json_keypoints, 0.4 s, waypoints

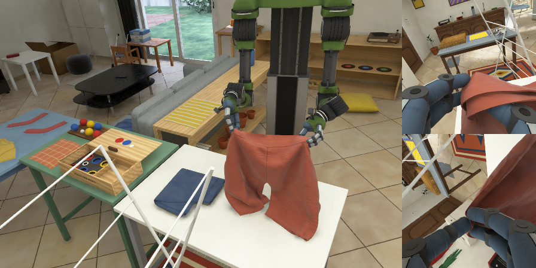R 672 -148 1195, 77 26 -58, -63 26 -73, 0, tips 0 -6 141, 12 7 144, -12 6 145. L 645 155 1150, 96 -17 -21, -23 -91 -34, 0, tips 0 5 142, 12 -7 144, -12 -6 144. Base. Camera 1729 155 1852, -79 -33 -52, -34 94 -9
{"right": {"points": [579.6, -178.7, 1264.4, 678.8, -150.3, 1202.3, 666.1, -145.1, 1187.7], "thumb": [0.0, -6.0, 141.3], "index": [11.5, 6.7, 144.1], "middle": [-11.5, 6.5, 144.7]}, "left": {"points": [529.7, 175.2, 1175.4, 642.9, 146.2, 1146.7, 647.6, 164.4, 1153.6], "thumb": [0.0, 5.3, 141.5], "index": [11.5, -7.0, 144.2], "middle": [-11.5, -6.2, 143.9]}, "base": [0.0, 0.0, 0.000]}

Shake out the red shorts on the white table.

{"right": {"points": [579.1, -184.7, 1268.4, 681.8, -155.9, 1212.6, 670.1, -150.5, 1197.3], "thumb": [0.0, 13.6, 129.6], "index": [11.5, -9.9, 135.7], "middle": [-11.5, -10.6, 135.3]}, "left": {"points": [550.6, 179.6, 1217.7, 660.9, 148.0, 1181.4, 667.2, 163.4, 1192.6], "thumb": [0.0, -13.7, 130.2], "index": [11.5, 9.8, 135.7], "middle": [-11.5, 10.0, 135.7]}}
